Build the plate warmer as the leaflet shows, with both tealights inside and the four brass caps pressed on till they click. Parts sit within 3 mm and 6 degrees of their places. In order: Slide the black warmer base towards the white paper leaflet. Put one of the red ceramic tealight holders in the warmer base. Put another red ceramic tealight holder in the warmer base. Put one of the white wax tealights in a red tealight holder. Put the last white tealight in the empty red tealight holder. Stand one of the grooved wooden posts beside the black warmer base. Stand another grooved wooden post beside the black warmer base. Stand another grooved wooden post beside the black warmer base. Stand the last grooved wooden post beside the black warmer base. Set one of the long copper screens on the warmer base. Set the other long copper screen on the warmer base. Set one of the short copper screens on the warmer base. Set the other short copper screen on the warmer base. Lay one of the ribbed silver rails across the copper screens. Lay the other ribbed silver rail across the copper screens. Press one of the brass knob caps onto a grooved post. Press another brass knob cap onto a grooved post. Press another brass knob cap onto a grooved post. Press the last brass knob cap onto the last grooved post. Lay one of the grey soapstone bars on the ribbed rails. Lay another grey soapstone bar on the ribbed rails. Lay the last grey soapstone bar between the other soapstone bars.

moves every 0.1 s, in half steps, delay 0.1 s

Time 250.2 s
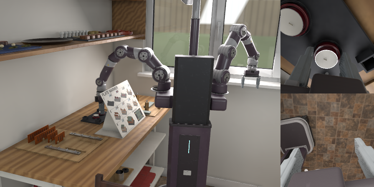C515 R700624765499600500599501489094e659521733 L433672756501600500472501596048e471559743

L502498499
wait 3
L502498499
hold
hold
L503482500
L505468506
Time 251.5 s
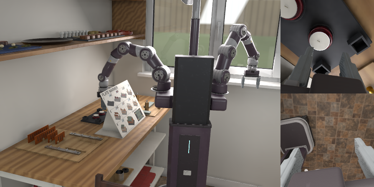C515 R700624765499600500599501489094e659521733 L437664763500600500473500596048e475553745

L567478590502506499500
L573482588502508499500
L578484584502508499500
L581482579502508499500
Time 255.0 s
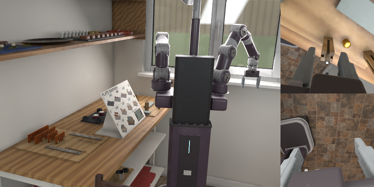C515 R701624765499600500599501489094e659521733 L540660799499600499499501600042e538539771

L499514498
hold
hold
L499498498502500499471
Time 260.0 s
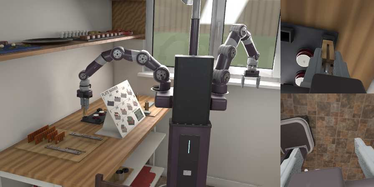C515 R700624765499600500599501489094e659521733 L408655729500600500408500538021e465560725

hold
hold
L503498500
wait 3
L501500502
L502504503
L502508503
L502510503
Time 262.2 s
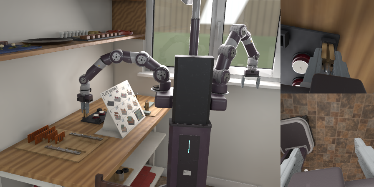C515 R700623765499600500599501489094e659521733 L408663729500600500408500538021e463564726

hold
hold
hold
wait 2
L503478500
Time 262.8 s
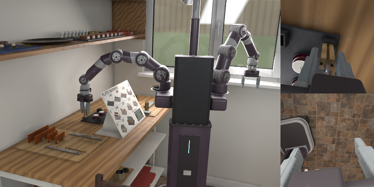C515 R700624765499600500599501489094e659521733 L408663729500600500407500538032e463564725

L503458500
L500442500
L502440503
L506448518500502500500
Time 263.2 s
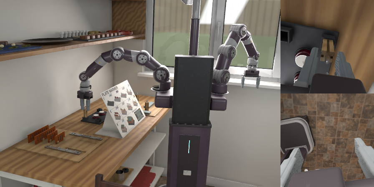C515 R700624765499600500599501489094e659521733 L408656729500600500407500538032e465560725

L511464539500506500500
L518476568502508499500
L527484590502510499500
L535490601500510500500
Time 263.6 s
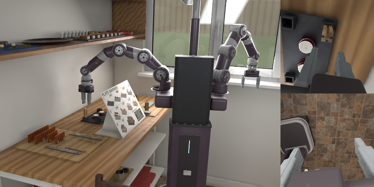C515 R700623764499600500599501489094e659521733 L410648737500600500409500541032e468554730

L540494605500512500503
L545498604502512499500
L548498599502512499500
L556498595500512500500
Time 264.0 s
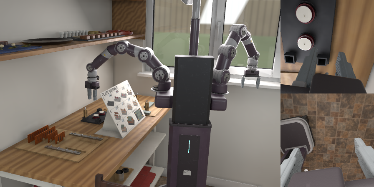C515 R700624765499600500599501489094e659521733 L418647759500600500412500548035e473551741

L564498592500512500500
L572498586502512499500
L578498579502512499504
L587498570502512499500
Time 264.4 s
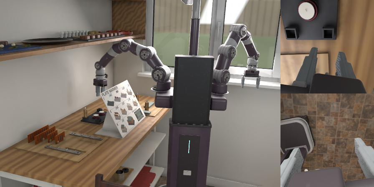C515 R700624765499600500599501489094e659521733 L429647776499600499416500555035e479549752

L594498560502510499500
L600498548502510499500
L605498537502512499500
L609498523502512499500
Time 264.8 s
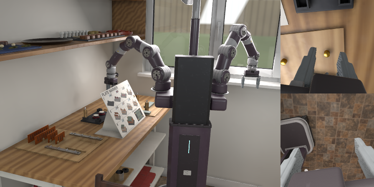C515 R701624765499600499599501489094e659521733 L449647792499600500421500562039e490544759

L611498512502512499503
L613498501500512497500
L611500492500512497500
L611500482500512497500
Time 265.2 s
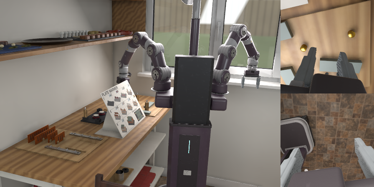C515 R701624765499600499599501489094e659521733 L469647795499600500426499568039e502537760

L609498476500512497500
L610498471500512497500
L607500466499510498500
L601504462499510498500
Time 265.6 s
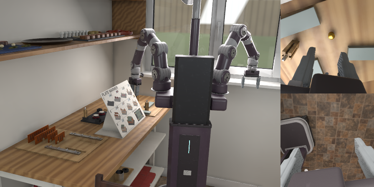C515 R701624765499600499599501489094e659521733 L495647791499600500433499575042e514532758

L591510462500510497500
L566516468500508497500
L540518480
L517512490500502497500
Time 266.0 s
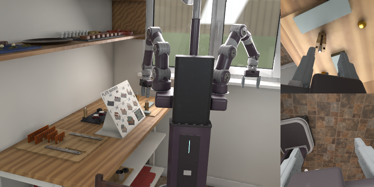C515 R701624765499600500599501489094e659521733 L514649784499600500439499579042e524529756

hold
hold
hold
hold
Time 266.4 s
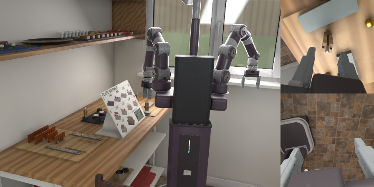C515 R701624765499600500599501489094e659521733 L516651783500600500439500580042e524530756

hold
L499500498
hold
L499500498
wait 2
L499516498500498500500
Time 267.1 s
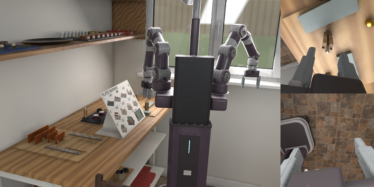C515 R701624765499600500599501489094e659521733 L516651783500600500439500580042e524530756

L497534500
L497548500500498500500
L500550500
L500544497
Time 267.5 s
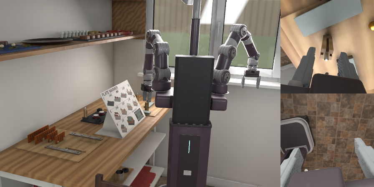C515 R701624765499600500599501489094e659521733 L516657784500600500438500579042e523534761

L499530498
L500516497
hold
hold
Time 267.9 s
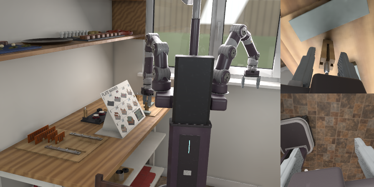C515 R701624765499600500599501489094e659521733 L516664784500600500438500579042e521540766

L499498498
L499498498500500500471
hold
hold
hold
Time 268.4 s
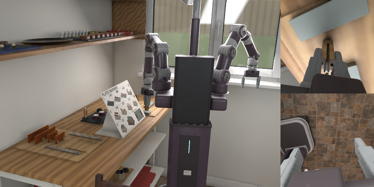C515 R701624765499600500599501489094e659521733 L516664784500600500438500579021e521540766

hold
L499498498500500500492
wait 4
L497486500
L490470503
L468462514500496500500
